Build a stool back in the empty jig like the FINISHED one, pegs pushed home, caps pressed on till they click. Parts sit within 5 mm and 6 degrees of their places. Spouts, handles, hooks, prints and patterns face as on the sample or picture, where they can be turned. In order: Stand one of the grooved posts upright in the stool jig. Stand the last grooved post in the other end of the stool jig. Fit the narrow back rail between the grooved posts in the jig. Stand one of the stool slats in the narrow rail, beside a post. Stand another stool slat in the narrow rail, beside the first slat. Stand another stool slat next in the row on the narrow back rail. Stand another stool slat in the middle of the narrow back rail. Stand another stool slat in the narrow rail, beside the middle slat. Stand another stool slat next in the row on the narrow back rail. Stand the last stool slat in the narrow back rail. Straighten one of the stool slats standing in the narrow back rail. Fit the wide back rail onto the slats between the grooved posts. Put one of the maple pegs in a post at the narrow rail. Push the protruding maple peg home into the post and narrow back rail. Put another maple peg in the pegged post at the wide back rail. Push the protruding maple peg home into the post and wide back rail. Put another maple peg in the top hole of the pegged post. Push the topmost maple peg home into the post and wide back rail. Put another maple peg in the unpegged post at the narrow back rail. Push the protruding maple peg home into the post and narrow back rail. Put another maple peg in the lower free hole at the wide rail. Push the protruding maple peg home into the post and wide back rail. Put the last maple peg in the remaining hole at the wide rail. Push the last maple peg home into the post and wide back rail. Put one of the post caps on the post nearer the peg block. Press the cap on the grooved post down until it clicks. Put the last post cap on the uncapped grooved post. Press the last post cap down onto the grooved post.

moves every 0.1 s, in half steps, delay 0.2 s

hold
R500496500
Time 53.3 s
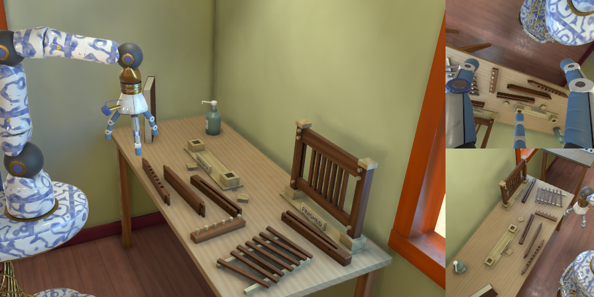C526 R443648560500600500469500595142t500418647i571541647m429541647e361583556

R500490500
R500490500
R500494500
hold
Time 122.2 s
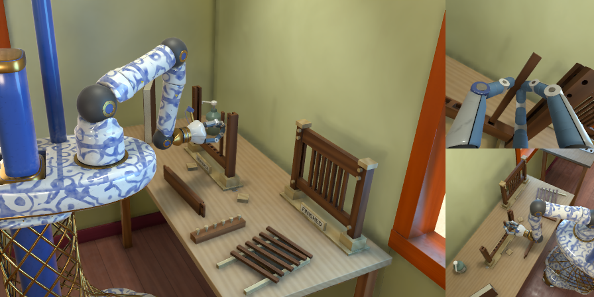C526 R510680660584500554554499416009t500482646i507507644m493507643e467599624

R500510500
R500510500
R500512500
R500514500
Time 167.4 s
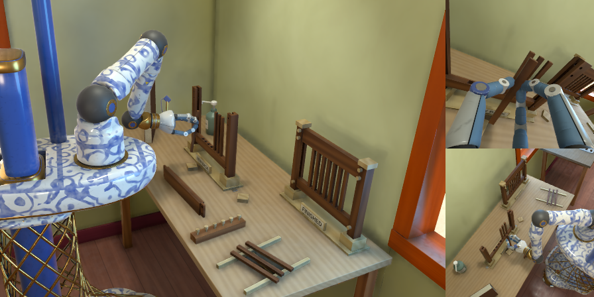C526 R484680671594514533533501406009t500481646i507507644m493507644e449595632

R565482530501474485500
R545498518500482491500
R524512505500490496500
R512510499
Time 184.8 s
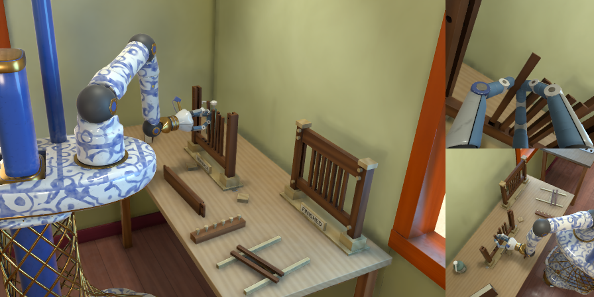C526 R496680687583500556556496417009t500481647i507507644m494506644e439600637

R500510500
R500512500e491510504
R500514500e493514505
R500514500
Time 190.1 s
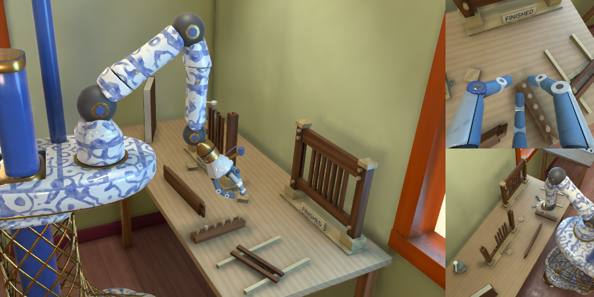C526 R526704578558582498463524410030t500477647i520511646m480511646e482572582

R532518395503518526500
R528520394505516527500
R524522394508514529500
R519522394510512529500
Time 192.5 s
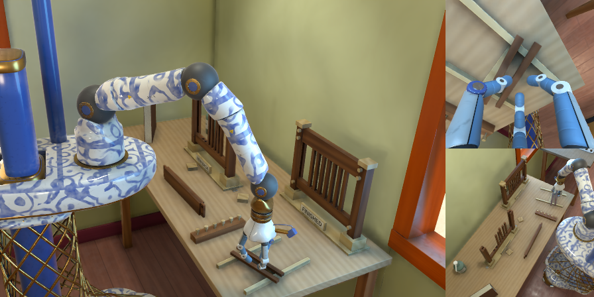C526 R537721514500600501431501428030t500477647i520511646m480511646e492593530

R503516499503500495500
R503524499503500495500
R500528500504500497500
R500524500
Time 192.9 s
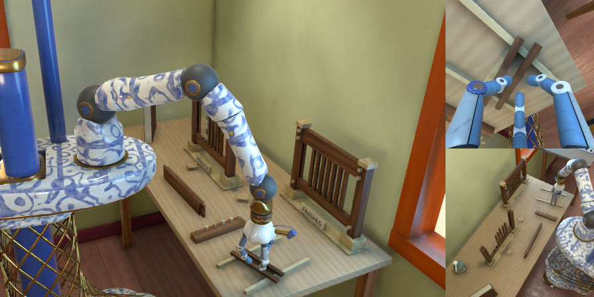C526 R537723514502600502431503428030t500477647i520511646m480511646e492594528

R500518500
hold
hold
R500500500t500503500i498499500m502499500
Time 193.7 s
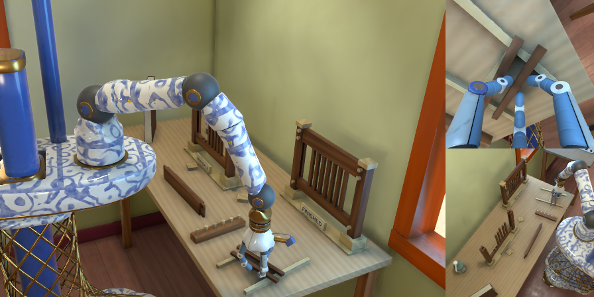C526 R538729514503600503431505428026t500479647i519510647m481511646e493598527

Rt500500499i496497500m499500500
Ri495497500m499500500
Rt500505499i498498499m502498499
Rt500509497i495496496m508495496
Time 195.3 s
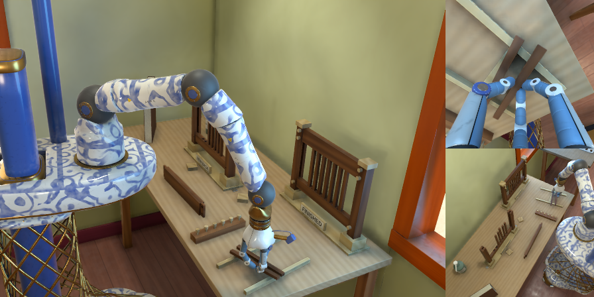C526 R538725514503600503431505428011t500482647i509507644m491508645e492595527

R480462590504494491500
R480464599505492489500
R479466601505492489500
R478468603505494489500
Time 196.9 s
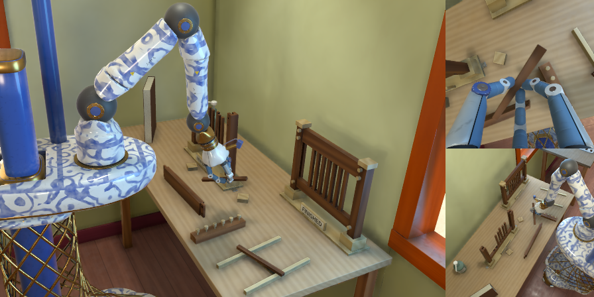C526 R514698595542589517465533412012t500482647i509507645m490507645e477562571

R440484589491480473500
R439484590489480472500
R438484590487482471500
R436486589487482471500
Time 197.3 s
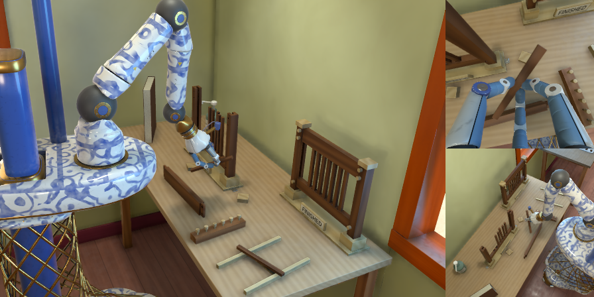C526 R502694616556581519485532407012t500482647i509507645m490507645e468563593

R434488588486480471500
R438488588487482469500
R441486587487482469500
R444486586487482469500
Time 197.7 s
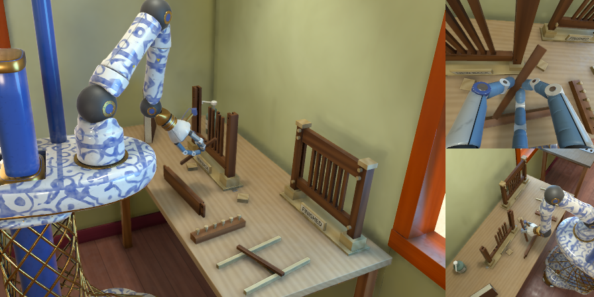C526 R488690636570569520505523403012t500482647i509507645m490507645e453567612

R448488586487484469500
R455488587487484469500
R461488588489482468500t500511495i495495496m506495496
R472486587492482467500
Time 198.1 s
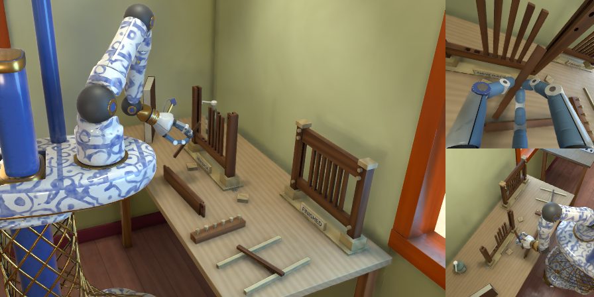C526 R477687655581554523521509403012t500482647i509507645m490507645e438574626

R487486585494482468500
R510488579500480469500
R534488571506476470500
R559490561512474472500
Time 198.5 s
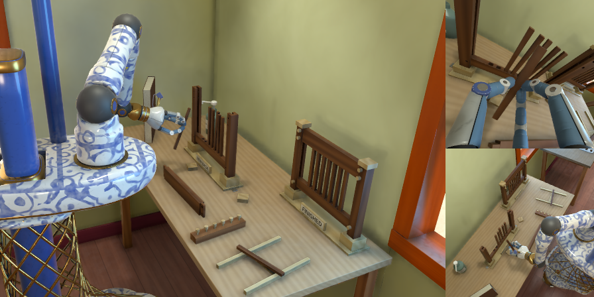C526 R471684672588537529533496406010t500482647i508507644m492508644e427584634

R575492551516476477500
R577496543517478479500
R568502534516480481500
R547510519511486487500
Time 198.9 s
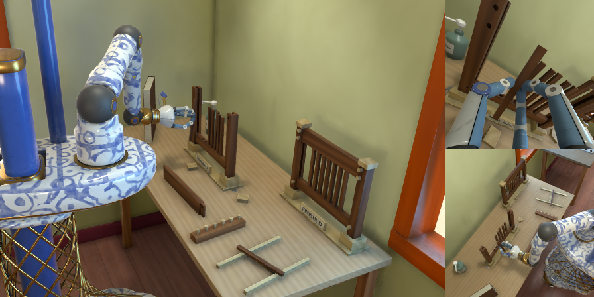C526 R480681687588516544546492412010t500482647i507507644m492508644e428594638

R526516506505492494500
R513512502
hold
hold
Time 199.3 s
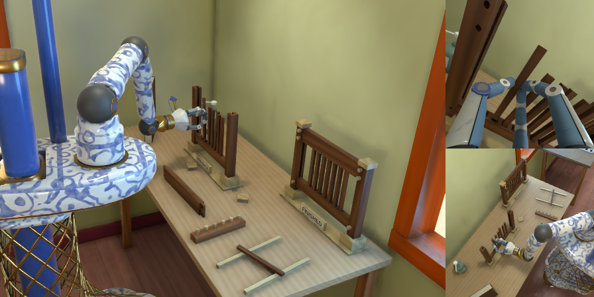C526 R492682694583500555555493417010t500482647i507507644m492508644e432603640

hold
hold
R504500496501498503500
R506502492503496504500
R505504494
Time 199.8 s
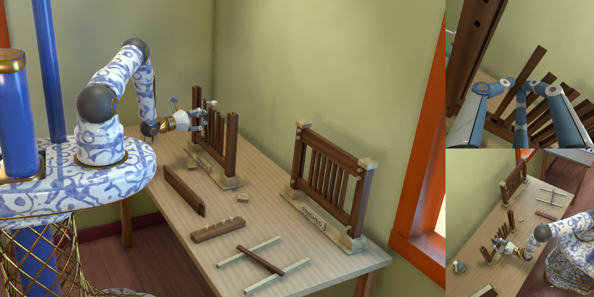C526 R492683694583500556555494417010t500482647i507507644m492508644e433604640

R501506498
R500508500
R500510500
R501512498
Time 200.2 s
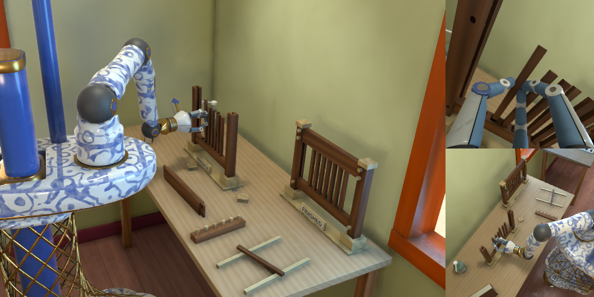C526 R493684693582501557557495418010t500482647i507507644m492508644e434604640

R499514497
R500514500
R500514500
R500510500e492508503
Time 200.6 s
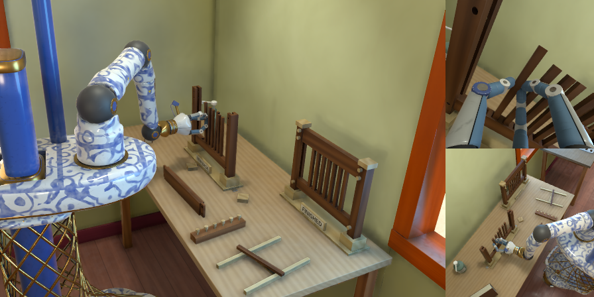C526 R493686693582501557557495418010t500482647i507508644m492508644e434607640

hold
hold
hold
hold
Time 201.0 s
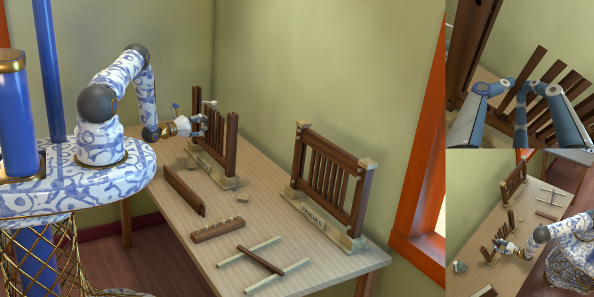C526 R493689693582501557557496418010t500482647i507507644m493508644e433609641

hold
hold
hold
hold
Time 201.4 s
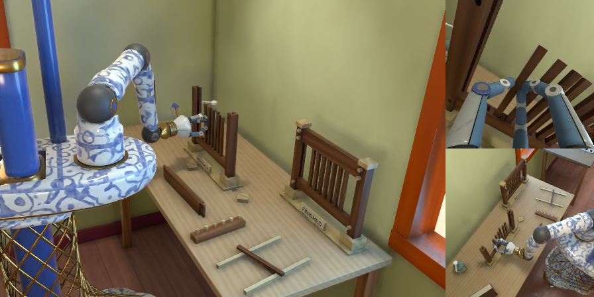C526 R493689693582501557557496418010t500482647i507507644m493508644e433609641

Rt500510496i497495498m502495498
Rt500506497i502498499m498498499
Rt500499499i508501502m492501502
Rt500496500i512503503m489503503
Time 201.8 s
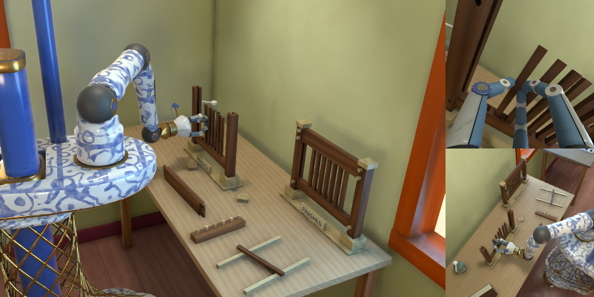C526 R493689693582501557557496418010t500482647i507508644m493508644e433609641

Rt500495500i512503503m488503503
Rt500496500i510503502m490503502
Rt500498500i503502501m496501501
Rm500501500
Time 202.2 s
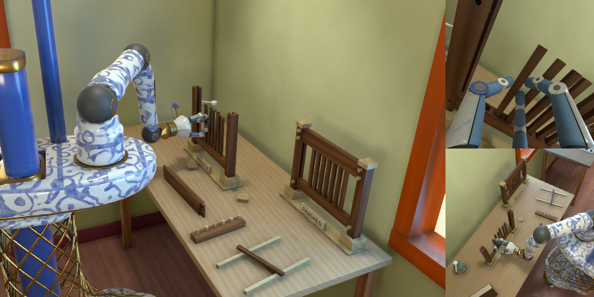C526 R493689693582501557557495418024t500479647i517510646m484510646e433609641

Rt500501500i498500500
Rm501500500
hold
hold
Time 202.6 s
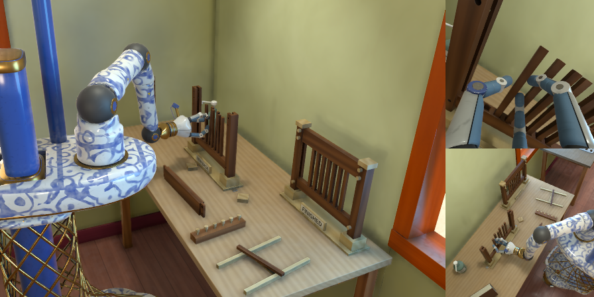C526 R493689693582501557557495418030t500477647i520512647m480512647e433609641

R492500494
R481500488
R478498482
R481498475501500503500t500499500i501500500
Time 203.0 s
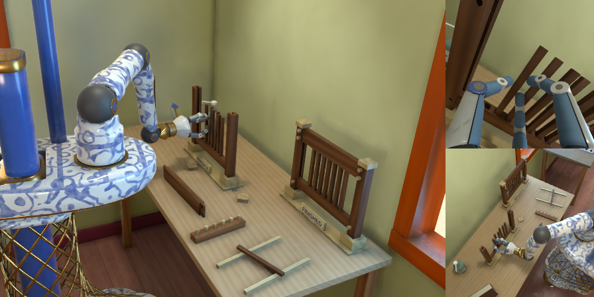C526 R492689692582501557557495418029t500478647i519511647m480511647e433609641

R493498452503506513500
R507496428503510521500
R520494411505514527500
R527496402505518530500
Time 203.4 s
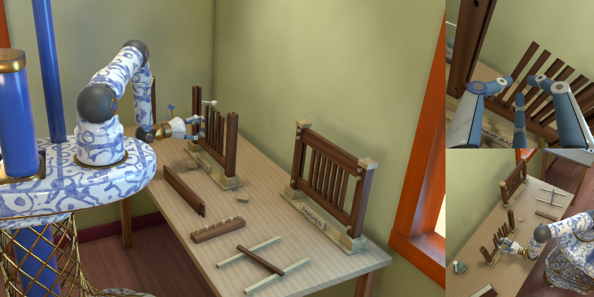C526 R489688684583506555555500417030t500477647i520511647m480511647e432605640

R530498399505518531500
R532498400504518533500e541446467
R535500399502520532500
R536506400502520532500
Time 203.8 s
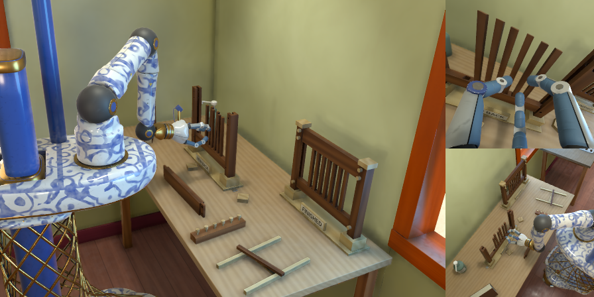C526 R495688662586523546544514411030t500477647i520511647m480511647e441594635

R537510402502518532500
R537512402502518532500
R539514403500520531500
R541518404500520531500
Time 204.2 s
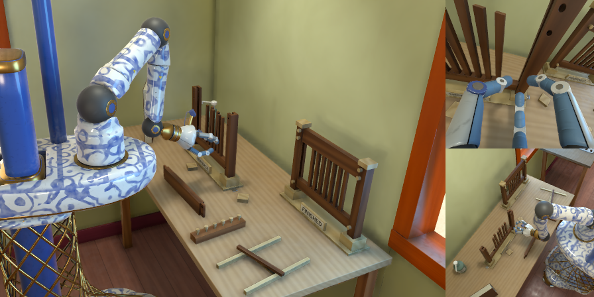C526 R502690640583542535527525407030t500477647i520511647m480511647e452584626

R541520404499518533500e552466436
R540520406497518532500
R540522406497520532500
R542524407497520532500
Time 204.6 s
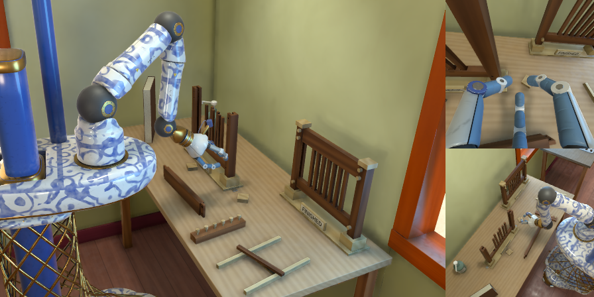C526 R511695619575561524507529405030t500477647i520511647m480511647e464576613

R542524407496520531500
R541524409496520530500
R542526407495520529500
R544526408495522529500e529500438
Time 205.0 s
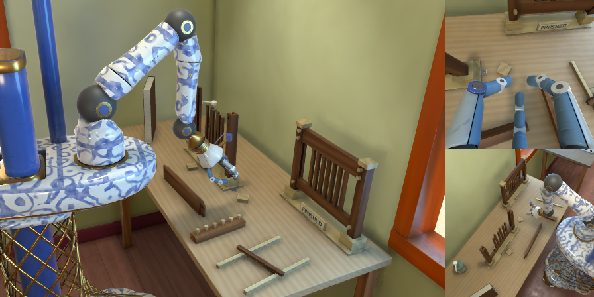C526 R519701598561578512486526405030t500477647i520511647m480511647e474571596

R542526407495522529500e529504443
R542524407495522529500
R543524405496522527500
R540526406495522524500
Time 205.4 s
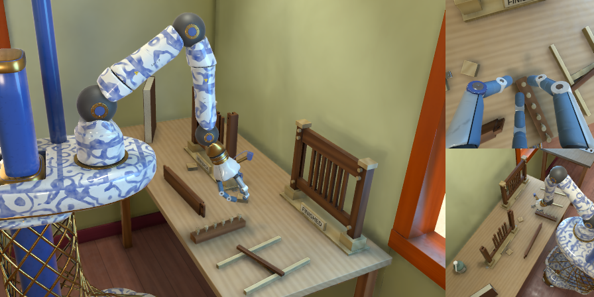C526 R528707577545590501466518408030t500477647i520511647m480511647e482571582

R538524405495520524500
R537522404497520523500
R536520402500520522500
R534520401503520521500
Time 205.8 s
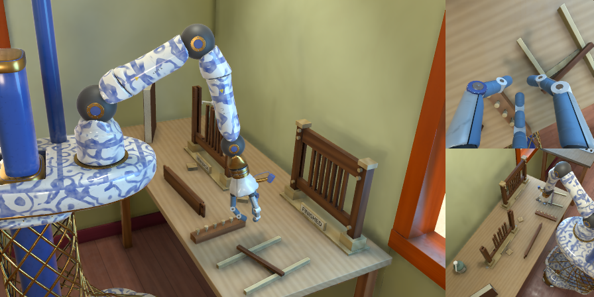C526 R536713556526596493449507414030t500477647i520511647m480511647e489576568

R530516399506520519500
R526512399512518517500e509542402
R521512408513514515500e503544408
R519514422510512512500e504548428
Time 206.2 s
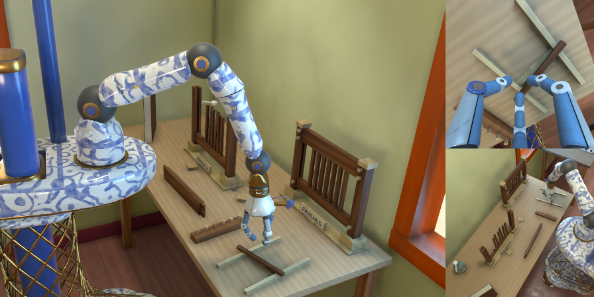C526 R542717533509599494436501423030t500477647i520511647m480511647e494585551

R512518454505508507500
R504518479503504504500
R501512494
hold
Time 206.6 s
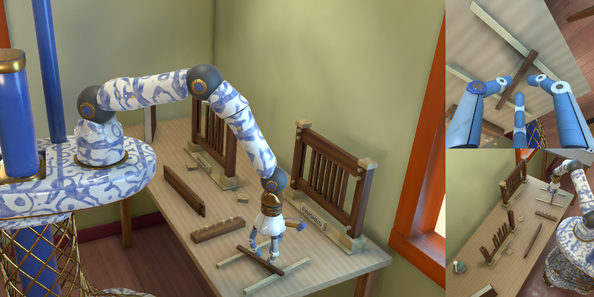C526 R545721519501600500430501428030t500477647i520511647m480511647e495595535

hold
hold
hold
R500508500501500498500
R498516499503500499500
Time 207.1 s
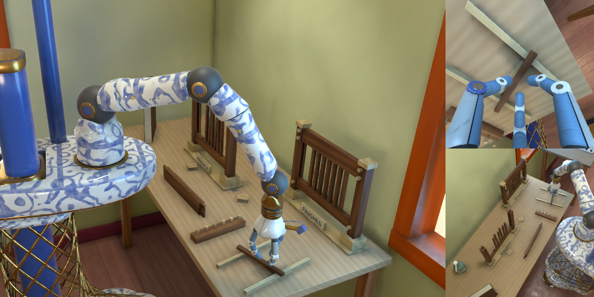C526 R545722519501600500430501429030t500477647i520511647m480511647e495596534

R498522499503500499500
R500526500
R500522500
R500516500
